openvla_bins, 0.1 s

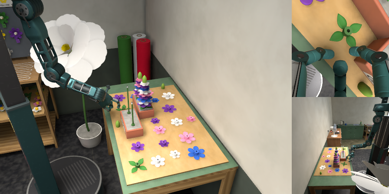R -208 76 1568, 43 52 74, 63 42 -66, 32, tips 0 -23 146, 25 15 152, 19 -11 99. Base. Camera 1731, -1 -84 -55

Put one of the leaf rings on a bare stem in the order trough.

128 128 128 128 128 128 56 128 128 128 128 128 128 128 128 128 143 128 128
